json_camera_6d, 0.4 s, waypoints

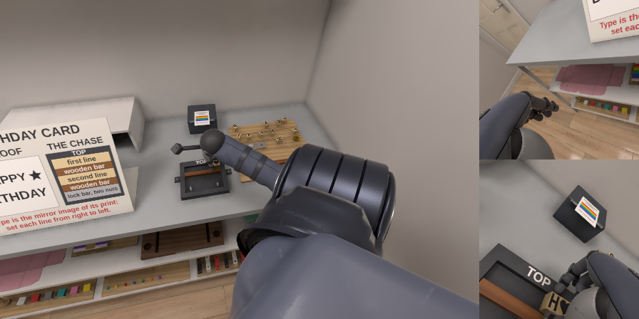R -104 9 815, -1 67 75, -18 -73 65, 16, tips 15 26 124, 15 68 125, 6 45 63, -10 43 56, -22 41 51. L -600 368 415, 0 67 75, 87 37 -33, 96, tips 15 12 123, 21 -106 124, 4 -106 125, -13 -107 122, -28 -104 102. Base. Head -60 48. Camera 654, 0 -67 -75
{"right": {"position": [-0.104, 0.009, 0.815], "rotation": [-0.983, 0.132, -0.124, -0.181, -0.734, 0.654], "gripper": 0.016, "thumb": [0.015, 0.026, 0.124], "index": [0.015, 0.068, 0.125], "middle": [0.006, 0.045, 0.063], "ring": [-0.010, 0.043, 0.056], "little": [-0.022, 0.041, 0.051]}, "left": {"position": [-0.600, 0.368, 0.415], "rotation": [0.495, -0.648, 0.579, 0.869, 0.369, -0.330], "gripper": 0.096, "thumb": [0.015, 0.012, 0.123], "index": [0.021, -0.106, 0.124], "middle": [0.004, -0.106, 0.125], "ring": [-0.013, -0.107, 0.122], "little": [-0.028, -0.104, 0.102]}, "base": [0.000, 0.000, 0.000], "head": [-1.053, 0.842]}

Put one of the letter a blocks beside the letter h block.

{"right": {"position": [-0.086, -0.044, 0.823], "rotation": [-0.980, 0.144, -0.135, -0.197, -0.734, 0.650], "gripper": 0.021, "thumb": [0.015, 0.022, 0.124], "index": [0.014, 0.072, 0.125], "middle": [0.006, 0.044, 0.074], "ring": [-0.010, 0.041, 0.063], "little": [-0.021, 0.040, 0.057]}, "left": {"position": [-0.600, 0.368, 0.414], "rotation": [0.495, -0.648, 0.579, 0.869, 0.369, -0.329], "gripper": 0.096, "thumb": [0.015, 0.012, 0.123], "index": [0.021, -0.106, 0.124], "middle": [0.004, -0.106, 0.125], "ring": [-0.013, -0.107, 0.122], "little": [-0.028, -0.104, 0.102]}, "base": [0.000, 0.000, 0.000], "head": [-1.051, 0.842]}
